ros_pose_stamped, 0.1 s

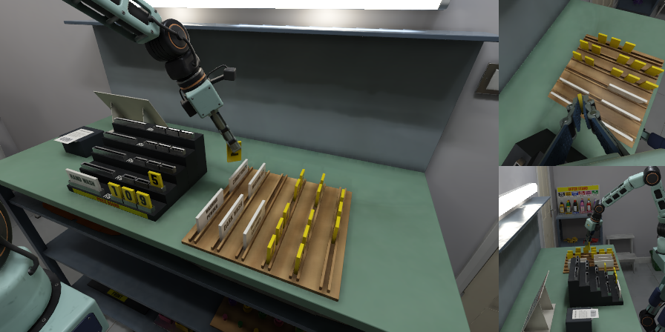R 531 -122 198, 31 -34 -89, -74 -67 0, 7. Base. Camera -7 -391 505, 78 32 -53, 39 -92 1
pose: {position: {x: 0.5306, y: -0.1216, z: 0.1978}, orientation: {x: 0.888, y: -0.394, z: 0.216, w: 0.097}}
gripper: {position: 0.0066}
base: {forward: 0.0000, left: 0.0000, turn_left: 0.000}

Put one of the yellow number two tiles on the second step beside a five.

pose: {position: {x: 0.5137, y: -0.0693, z: 0.2018}, orientation: {x: 0.857, y: -0.457, z: 0.204, w: 0.117}}
gripper: {position: 0.0000}
base: {forward: 0.0000, left: -0.0001, turn_left: 0.000}
